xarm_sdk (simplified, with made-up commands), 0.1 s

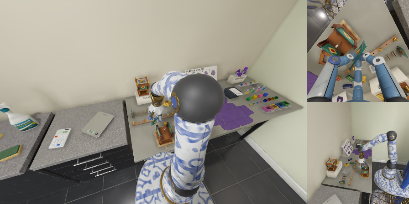R 410 -1 190, -1 1 -100, 95 32 -1, 0, tips 0 -11 146, 6 4 145, -5 4 145. Base. Camera 18 129 759, 68 -19 -70, -27 -96 0
arm.set_servo_cartesian([409.7, -1.5, 189.6, -179.5, -0.9, 108.8])
arm.set_gripper_position(1)
arm.move_thumb(0.0, -10.8, 145.8)
arm.move_index(6.1, 3.9, 145.0)
arm.move_middle(-5.0, 3.8, 145.4)
base.move(0.0, 0.0, 0.0)

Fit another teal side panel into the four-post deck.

arm.set_servo_cartesian([364.3, -25.1, 203.4, -178.3, -0.9, 98.3])
arm.set_gripper_position(27)
arm.move_thumb(0.0, 3.7, 137.8)
arm.move_index(-11.4, -6.5, 132.8)
arm.move_middle(11.9, -7.0, 132.6)
